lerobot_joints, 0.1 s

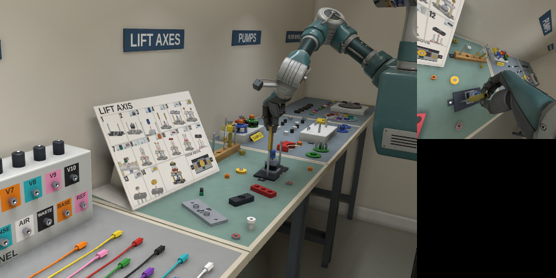R joints 123 16 -115 120 -89 96 -45, 431 -36 179, -8 -11 -99, 73 -68 1, 7, tips 16 37 124, 24 61 126, 6 55 125, -11 43 56, -22 42 51. Torso joints 695. Base. Camera -11 1234 504, 45 -85 -27, -87 -48 5
{"j1.pos": 123.0, "j2.pos": 16.4, "j3.pos": -115.0, "j4.pos": 119.6, "j5.pos": -88.9, "j6.pos": 95.9, "j7.pos": -44.6, "grip.pos": 7, "thumb_x.pos": 15.7, "thumb_y.pos": 36.7, "thumb_z.pos": 124.1, "index_x.pos": 24.2, "index_y.pos": 61.0, "index_z.pos": 125.6, "middle_x.pos": 5.8, "middle_y.pos": 55.5, "middle_z.pos": 124.7, "ring_x.pos": -10.6, "ring_y.pos": 42.6, "ring_z.pos": 55.7, "little_x.pos": -22.2, "little_y.pos": 42.3, "little_z.pos": 50.7, "t1.pos": 694.6, "forward.pos": 0.0, "left.pos": 0.0, "turn_left.pos": 0.0}

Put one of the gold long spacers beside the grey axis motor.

{"j1.pos": 120.9, "j2.pos": 15.6, "j3.pos": -116.4, "j4.pos": 119.9, "j5.pos": -91.0, "j6.pos": 94.9, "j7.pos": -42.8, "grip.pos": 0, "thumb_x.pos": 18.2, "thumb_y.pos": 45.7, "thumb_z.pos": 121.2, "index_x.pos": 22.6, "index_y.pos": 52.9, "index_z.pos": 123.2, "middle_x.pos": 5.7, "middle_y.pos": 53.6, "middle_z.pos": 123.9, "ring_x.pos": -10.8, "ring_y.pos": 42.8, "ring_z.pos": 55.6, "little_x.pos": -21.7, "little_y.pos": 42.3, "little_z.pos": 50.5, "t1.pos": 694.6, "forward.pos": 0.0, "left.pos": -0.1, "turn_left.pos": 0.0}
